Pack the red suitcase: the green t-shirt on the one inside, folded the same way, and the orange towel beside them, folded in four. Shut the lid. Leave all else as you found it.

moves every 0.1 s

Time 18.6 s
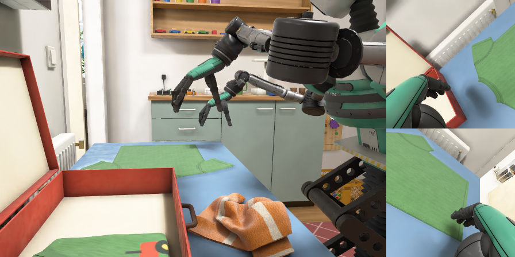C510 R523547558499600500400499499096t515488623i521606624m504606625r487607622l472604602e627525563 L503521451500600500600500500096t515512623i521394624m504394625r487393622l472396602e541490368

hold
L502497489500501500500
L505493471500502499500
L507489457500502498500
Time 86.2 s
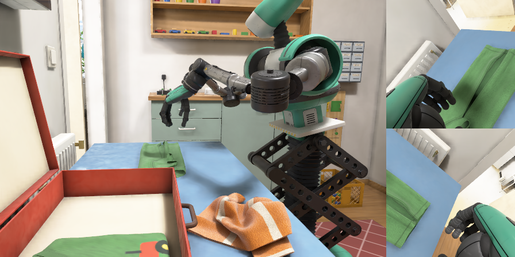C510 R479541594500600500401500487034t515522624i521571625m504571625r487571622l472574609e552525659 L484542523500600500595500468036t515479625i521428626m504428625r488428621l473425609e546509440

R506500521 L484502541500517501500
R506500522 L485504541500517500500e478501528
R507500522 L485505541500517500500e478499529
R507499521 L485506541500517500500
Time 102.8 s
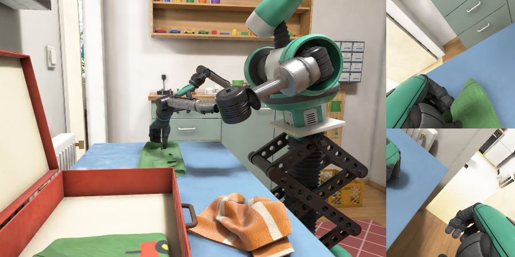C510 R486541621500600500401500487034t515522624i521571625m504571625r487571622l472574609e577525666 L469573563500600500533500406012t516469625i521443626m504442626r488442622l473441609e530521477

L501503496t499495500i500507499m500505500r500506500l500505500
L501503497t499494500i500508499m500506500r500506500l500505500
Lt500493500i500508498m500506500r500506499l500505500
Lt500498499i500505498m500507499r500506499l500505500
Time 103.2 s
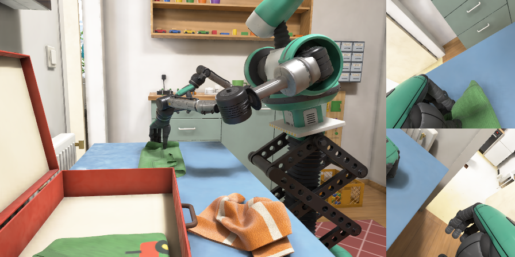C510 R486541621500600500401500487034t515522624i521571625m504571625r487571622l472574609e577525666 L469573562500600500533500406006t515468626i522447626m503447627r487449622l472447609e530521476

Lt500494499i499505499m501503499l500505500
Lt501480494i498512496m501506497
Lt503465486i498520492m501509495
Lt505456476i498526487m501512493
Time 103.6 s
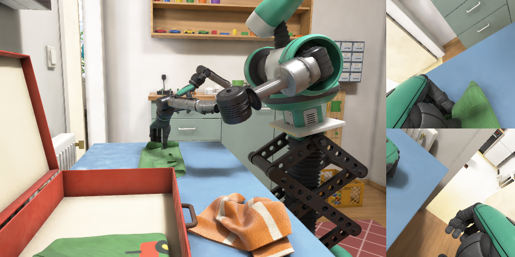C510 R486541621500600500401500487034t515522624i521571625m504571625r487571622l472574609e577525666 L469573562500600500533500406003t515466625i520448626m504449626r487452622l472451609e530521476

Lt506456476i498526487m501513493
hold
Lt506457477
hold
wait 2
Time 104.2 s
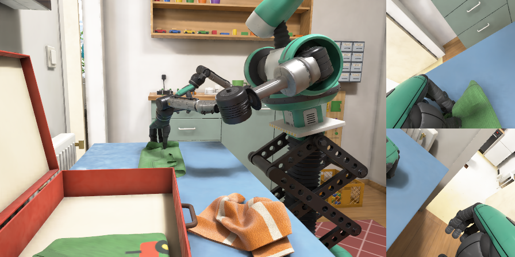C510 R486541621500600500401500487034t515522624i521571625m504571625r487571622l472574609e577525666 L469573562500600500533500406002t516465625i522448626m508449626r487451622l472451609e530521476

L500499499
L500495499500501500500
L499490498500502500500m497513493
L499486498500503500500
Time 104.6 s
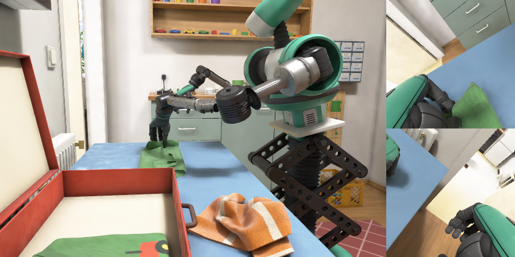C510 R486541621500600500401500487034t515522624i521571625m504571625r487571622l472574609e577525666 L468570561500600500531500405002t516465625i522448626m508448626r487451622l472451609e530521476

L499483496501503500500
L500483495502504500500
R500500500 L500485493503504500500
L500486493503504501500
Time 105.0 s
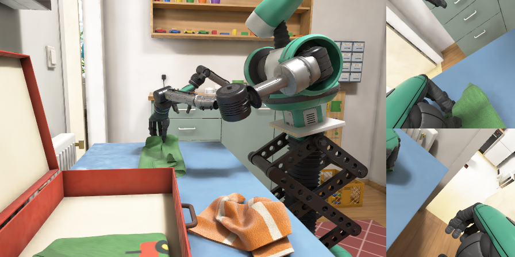C510 R486541621500600500401500487034t515522624i521571625m504571625r487571622l472574609e577525666 L468564559499600503526503404002t516465625i522448626m508448626r487452622l472451609e530519474

L500488492503503501500
L500491492502503500500
L500495495501502500500
hold
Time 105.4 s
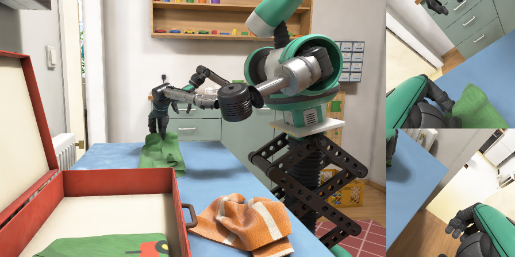C510 R486541621500600500401500487034t515522624i521571625m504571625r487571622l472574609e577525666 L468561557499600505523505403002t516465625i522448626m508448626r487452622l472451609e530519471

hold
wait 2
R501500497 L501496497501500500500e500496495
R501500495 L502492495
R501499493 L502489492502499501500
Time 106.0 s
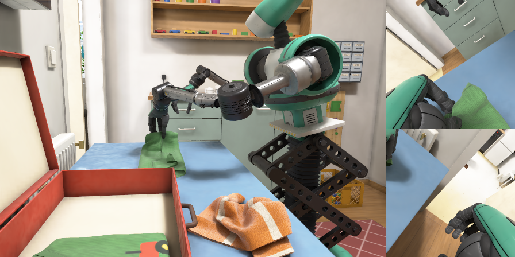C510 R486541620500600500401500487034t515522624i521571625m504571625r487571622l472574609e577525666 L468560556498600506523506403002t516465625i522448626m508448626r487452622l472451609e530517469

R502499493 L502488491
R502500492 L502488489502499500500
R502500492 L502487489502499500500
R502499491 L502488487503499500500
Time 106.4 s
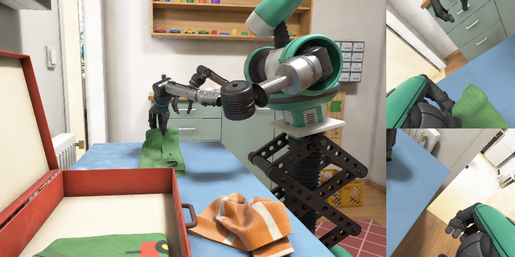C510 R487541617500600500401500487034t515522624i521571625m504571625r487571622l472574609e576524667 L469555552498600508525509403002t516465625i522448626m508448626r487452622l472451609e532517465

R502499490 L503487486503499501500
R502500490 L503488484503499501500
R502500490 L503488484503499501500
R503500489 L503489482503499500500
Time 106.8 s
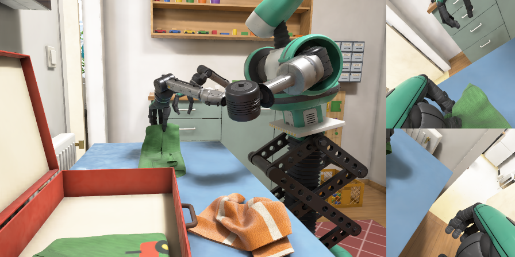C510 R488541613500600500401500487034t515522624i521571625m504571625r487571622l472574609e574522667 L470550546496599513526513404002t516465625i522448626m508448626r487452622l472451609e535517459

R503499488 L503490480504499500500
R502499488 L503490478505499501500
R502500487e493491503 L504491477505499502500
R503500487e493490503 L504491476505498502500
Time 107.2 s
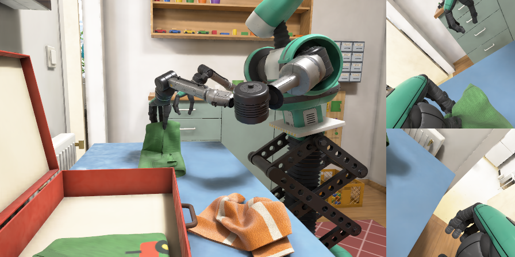C510 R488541609500600500401500487034t515522624i521571625m504571625r487571622l472574609e571520668 L471547539495598518527519405002t516465625i522448626m508448627r487452622l472451609e540517452

R503499487 L505492475505498501500
R503499487 L505495475505499501500
R502499487 L504497475506499501500
R503500487 L504500474507499502500
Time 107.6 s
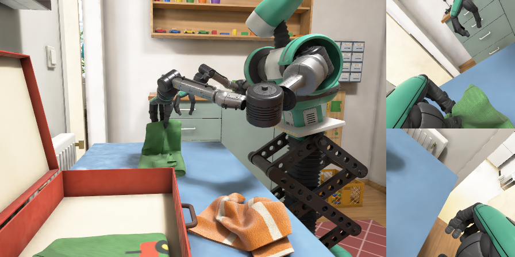C510 R490541603500600500401500487034t515522624i521571625m504571625r487571622l472574609e568516669 L473544529492596526528527408002t516465625i522448626m508448627r487452622l472451609e547518444

R503500487 L504503474508499502500e522504482
R503500487e490495500 L504506474508499503500
R502499487e489496499 L504509475508498503500
R502499487 L504510476508498502500
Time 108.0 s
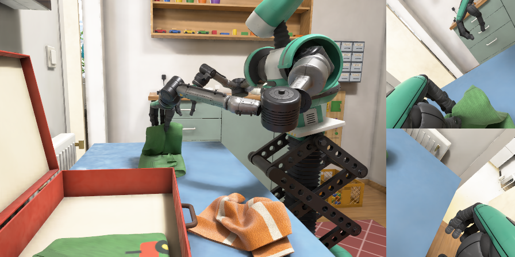C510 R491541598500600500401500487034t515522624i521571625m504571625r487571622l472574609e564514669 L474546519488593536529538412002t516465625i522448626m508448627r487452622l472451609e556521438

R503499488 L504511476508499502500
R503500488 L504511477508499502500
R503500488 L503510478507499503500
R502500488 L503510479507500502500
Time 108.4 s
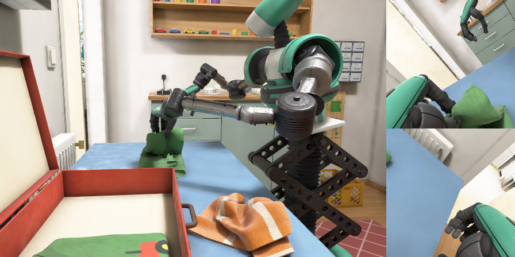C510 R492541593500600500401500487034t515522624i521571625m504571625r487571622l472574609e560517666 L476550510484588545529548417002t516464625i522448626m508448627r487452622l472451609e564524435

R502500489 L503510481507500502500
R502499490 L503510482506500502500
R502499490 L502510483505500502500
R502499490 L502510484505500502500
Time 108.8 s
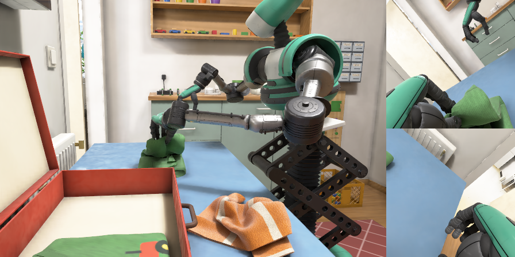C510 R493541589500600500401500487034t515522624i521571625m504571625r487571622l472574609e556521663 L476553503481583553527556422002t516464625i522448626m508447627r487452622l472451609e569527434

R502500491 L502510485505500501500
R502500492 L502509486505500501500
R502500493 L502508488505500502500
R502499493 L503508489504500502500
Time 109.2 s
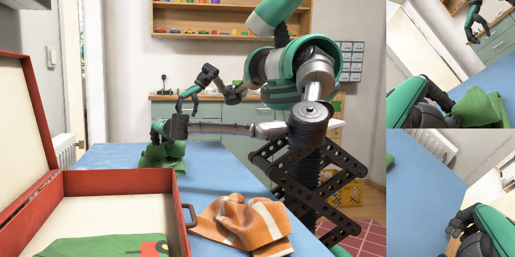C510 R493541586500600500401500487034t515522624i521571625m504571625r487571622l472574609e553524660 L477557498480579558527561425002t516464625i522448626m508447627r487452622l472451609e572530435

R501500495 L502506491503500501500
R501500496 L501504494
R500500499
hold
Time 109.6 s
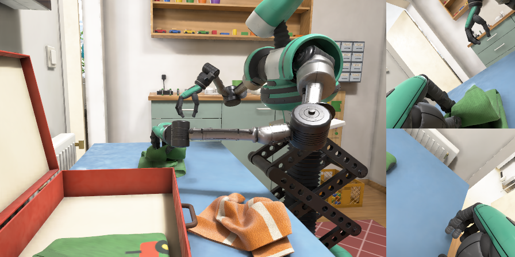C510 R494541584500600500401500487034t515522624i521571625m504571625r487571622l472574609e552525659 L478559495479577560526564428002t516464625i522448626m508447627r487452622l472451609e573531435

hold
hold
L500500500501500501500
L500500500500500501500e499497498
L500500500497501499500
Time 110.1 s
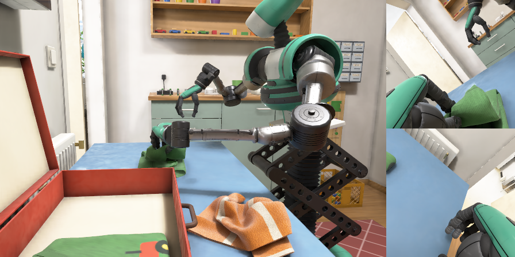C510 R493541584500600500401500487034t515522624i521571625m504571625r487571622l472574609e552525659 L478559495478576561525565428002t516464625i522448626m508447627r487452622l472451609e572531435

L500499499493501497500
L500500499490500497500
L499500498488500496500
L500501498487501496500
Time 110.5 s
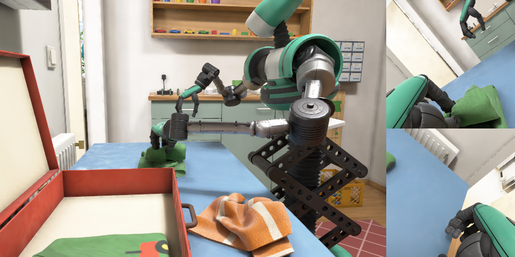C510 R493541584500600500401500487034t515522624i521571625m504571625r487571622l472574609e552525659 L478560494482584551527554420002t516464625i522448626m508447627r487452622l472451609e571527433

L499501498486501495500
L500501499485501495500
L499500498484501495500
L499501498484501495500
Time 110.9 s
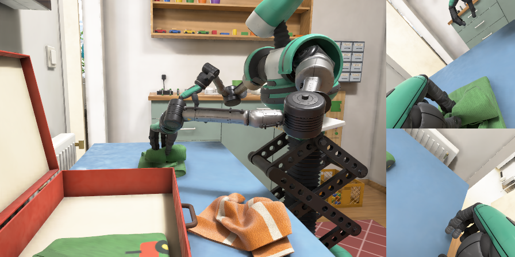C510 R493541584500600500401500487034t515522624i521571625m504571625r487571622l472574609e552525659 L477561493489594533529535411002t516464625i522448626m508448627r487452622l472451609e567522432

L499501498484500495500
L500501499485500495500
L500501498487500496500
L500501499489501497500
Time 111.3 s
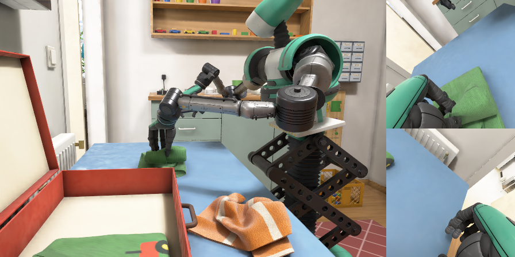C510 R493541584500600500401500487034t515522624i521571625m504571625r487571622l472574609e552525659 L477562491496599513530514406002t516464625i522448626m508448627r487452622l472451609e562519433

L500501499491501497500
L500500500
L500500500498500499500
hold
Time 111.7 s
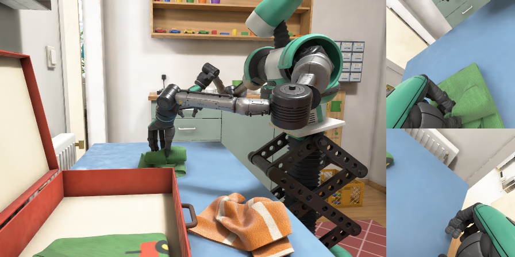C510 R493541584500600500401500487034t515522624i521571625m504571625r487571622l472574609e552525659 L478562491498600505530505405002t516464625i522448626m508448627r487452622l472451609e560518434

hold
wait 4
L500500500498500500500t504463481i497521490m497511493r500499500l499498500
L499500501497501499500t501483492i499500499m497498497r499488501l498490502
L499500502496501499500t499509499i499483500m497482499r499476502l498478501
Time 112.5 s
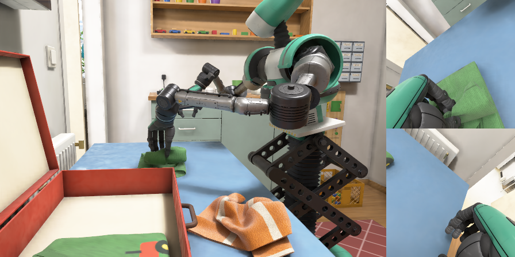C510 R493541584500600500401500487034t515522624i521571625m504571625r487571622l472574609e552525659 L477562491499600503529503404004t516463624i522444627m506444626r487445622l471445610e559518434

L499500502497501499500t499520500i499478499m498481500r499476500l500477500
L499501502496501499500t499525500i499480498m498483499r501485499
L499501502496501499500t500515501i500488499m499489500r501492498l501491499
L499501502496501499500t500504500i500496500m500495500l502494499
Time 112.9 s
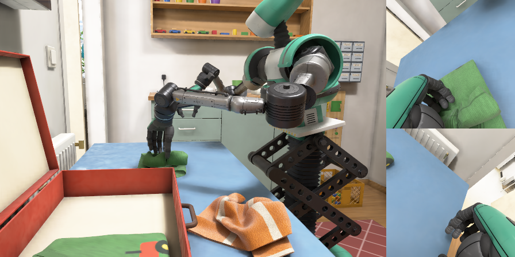C510 R493541584500600500401500487034t515522624i521571625m504571625r487571622l472574609e552525659 L477563491501600497528497404047t515485624i521423625m504424625r487424622l471424610e557517435

L499501501497500499500
L500501502497501499500i500501500
L500501502496501499500t500499500l500499500
L499501502496501499500
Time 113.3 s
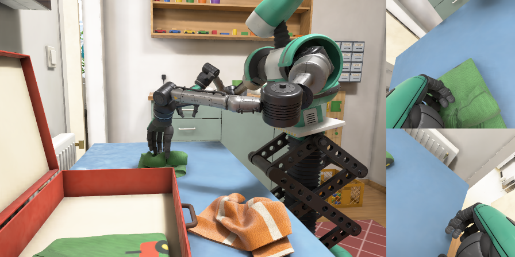C510 R493541584500600500401500487034t515522624i521571625m504571625r487571622l472574609e552525659 L477563492502600492527492404046t515484624i521423625m504423625r487423621l473421609e555517436

L499501501496500499500
L499501497497500499500
L499501492498500499500
L499502489498500499500e500495498
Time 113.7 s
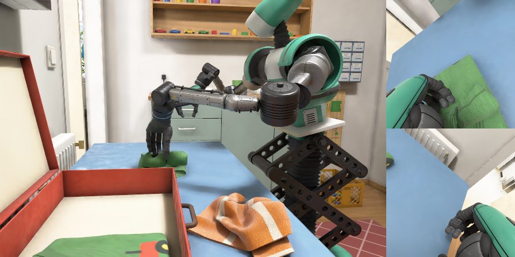C510 R493541584500600500401500487034t515522624i521571625m504571625r487571622l472574609e552525659 L476564490504599489527488404045t515483624i521423625m504423625r487423621l472420609e553516437

L499502489498500500500
L500501488498500500500
L501501486
L502500485
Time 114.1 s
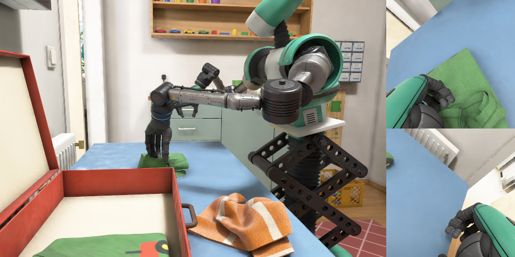C510 R493541584500600500401500487034t515522624i521571625m504571625r487571622l472574609e552525659 L476565485504599487526486405045t515483624i521423625m504423625r487423621l472420609e554515436

L503500485
L502500485
L502501485
L502501486
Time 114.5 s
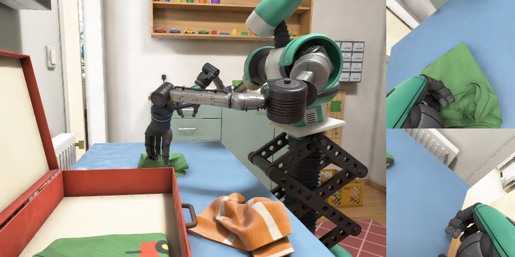C510 R493541584500600500401500487034t515522624i521571625m504571625r487571622l472574609e552525659 L477565479504599487527486405045t515483624i521423625m504423625r487423621l472420609e557514434

L503500486
L502500485
L502500485
L502501486
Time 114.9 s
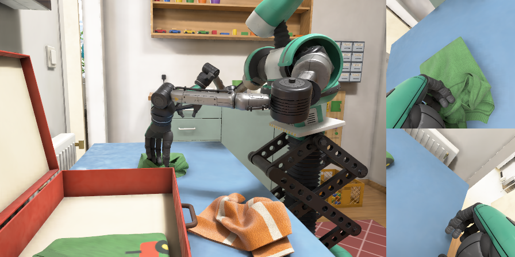C510 R493541584500600500401500487034t515522624i521571625m504571625r487571622l472574609e552525659 L478565473504599487527486405045t515483624i521423625m504423625r487423621l472420609e559514433

L502500486
L502500485
L502500485
L502501485
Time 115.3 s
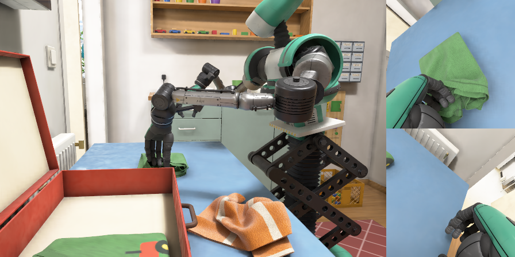C510 R493541584500600500401500487034t515522624i521571625m504571625r487571622l472574609e552525659 L479565468504599487527486405045t515483624i521423625m504423625r487423621l472420609e561513431

L502499486
L504494489501498500500
L505488493502496501500
L506485496502495501500
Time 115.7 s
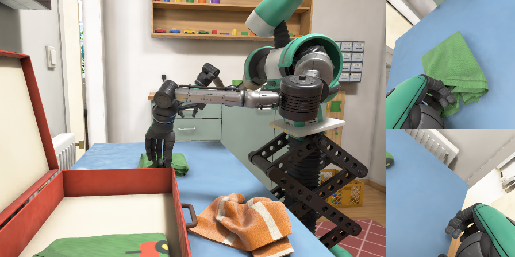C510 R493541584500600500401500487034t515522624i521571625m504571625r487571622l472574609e552525659 L480563463503599488530488405045t515483624i521423625m504423625r487423621l472420609e563512429

L507484497502494501500
L506484497503494501500
L506484497503494501500
L505483504503495501500
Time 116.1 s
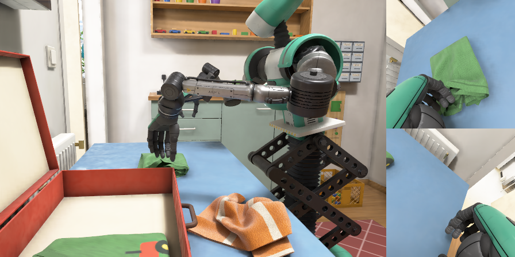C510 R493541584500600500401500487034t515522624i521571625m504571625r487571622l472574609e552525659 L483556462503600492538492408045t515483624i521423625m504423625r487423621l472420609e568510426

L504482513503496501500e504492496
L503481519503497501500
L502480520503497501500
L502481519503497501500
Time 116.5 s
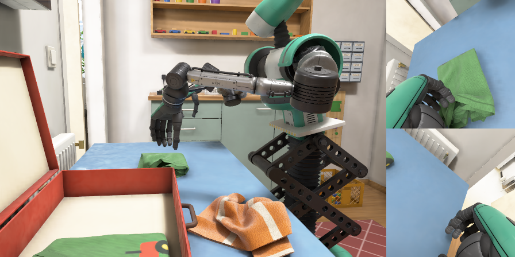C510 R493541584500600500401500487034t515522624i521571625m504571625r487571622l472574609e552525659 L484549470502600496542496409045t515483624i521423625m504423625r487423621l472420609e570507425

L502481518503497501500
L503481518503497501500
L503482518503497501500
L502488512
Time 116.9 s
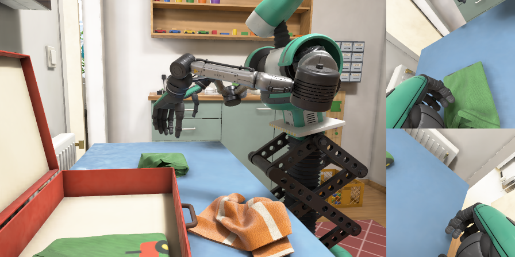C510 R493541584500600500401500487034t515522624i521571625m504571625r487571622l472574609e552525659 L485542477500600500546500411045t515483624i521423625m504423625r487423621l472420609e570506425

hold
hold
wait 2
L498500509500501500500t500497500i500502500m500502500r500502500l500503500
L495500519499503500500t500495500
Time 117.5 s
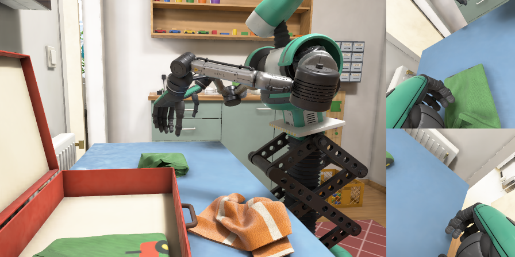C510 R493541584500600500401500487034t515522624i521571625m504571625r487571622l472574609e552525659 L484541478500600500545500411044t515483624i521424625m504424625r487423621l472421609e569506425

L492502527499505500500t500498500m500502500l500502500
L491504530499505500500t500495500i500503500m500502500
L491506533499506500500t500501500i500501500m500501500
L490508534499506500500e476506515
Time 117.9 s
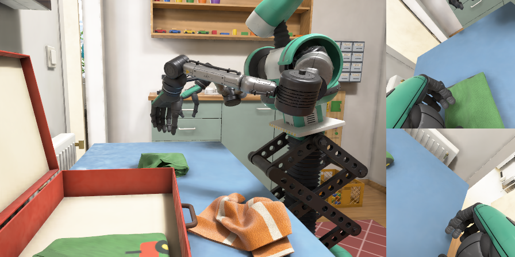C510 R493541584500600500401500487034t515522624i521571625m504571625r487571622l472574609e552525659 L481543490500600499539499408037t515479624i521427625m504426625r487425621l472423609e560510430

L489511535499507500500
L489513535500507500500
L490514534499508500500
L490516531499507500500
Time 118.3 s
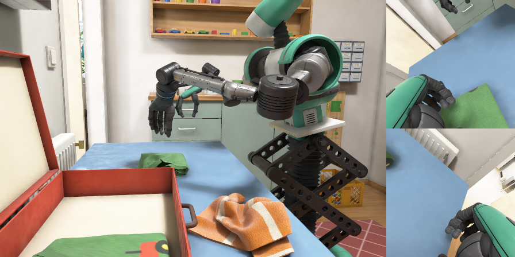C510 R493541584500600500401500487034t515522624i521571625m504571625r487571622l472574609e552525659 L477547502501600498531498405040t515481624i521426625m504426625r487425621l472423609e551513438

L490517529499507500500
L490518526499506500500
L492520522499506500500
L493521518499505500500
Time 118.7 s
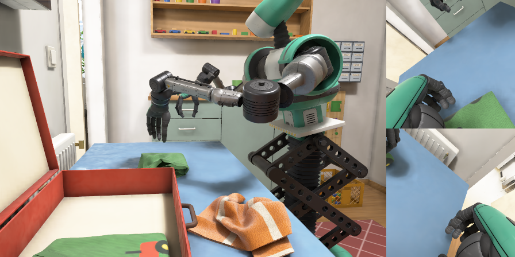C510 R493541584500600500401500487034t515522624i521571625m504571625r487571622l472574609e552525659 L473555514501600496521496402040t515481624i521426625m504426625r487425621l472423609e543516446

L494521515499504500500
L495518512500503500500
L497511507500502501500
hold
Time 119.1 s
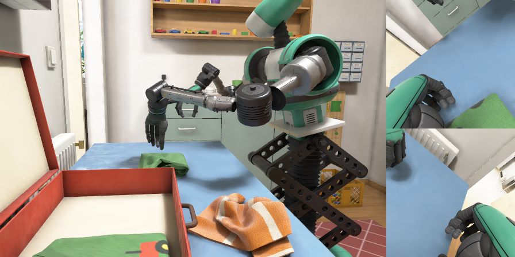C510 R493541584500600500401500487034t515522624i521571625m504571625r487571622l472574609e552525659 L471562519501600495516495401040t515481624i521426625m504426625r487425621l472423609e540519451

hold
hold
hold
L500503500
